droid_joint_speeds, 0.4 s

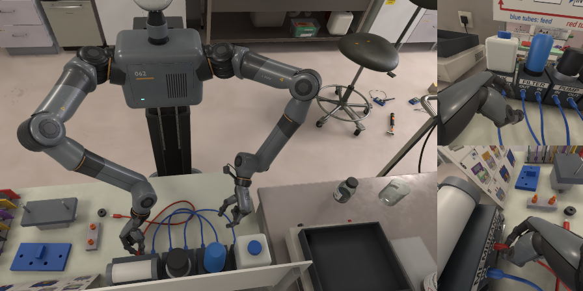R joints 84 41 -124 107 47 -62 -138, 550 -131 903, 57 29 -77, -13 -89 -43, 0, tips 27 34 124, 25 59 123, 6 40 65, -13 38 59. L joints 79 74 -137 112 -45 -39 -156, 496 190 953, 27 -61 -74, -91 -41 0, 19, tips 26 -20 124, 26 -72 125, 6 -40 65, -13 -38 59. Torso joints 793. Base. Camera 918 36 1937, -61 14 -78, 15 99 6

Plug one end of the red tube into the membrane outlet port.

[0.00, 0.06, -0.03, 0.19, -0.12, -0.09, 0.14, 1.00, -0.030, 0.004, -0.001, 0.000, 0.000, 0.000, 0.000, 0.000, 0.000, 0.000, 0.000, 0.000, 0.00, 0.02, -0.01, 0.04, 0.00, -0.03, -0.02, 0.80, 0.000, 0.000, 0.000, 0.000, 0.000, 0.000, 0.000, 0.000, 0.000, 0.000, 0.000, 0.000, 0.000, 0.001, 0.000, 0.006]
